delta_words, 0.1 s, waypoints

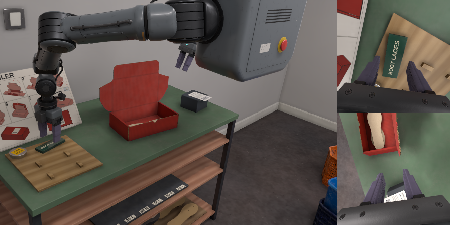R 107 467 1529, -29 93 -24, -63 0 78, 40. L -397 653 1097, 1 100 0, 88 0 -48, 59. Base. Camera 707, 4 42 91, 100 -9 0

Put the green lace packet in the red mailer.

R right 0 L left 1 down 24 away 2 tipaway 0 B500500500
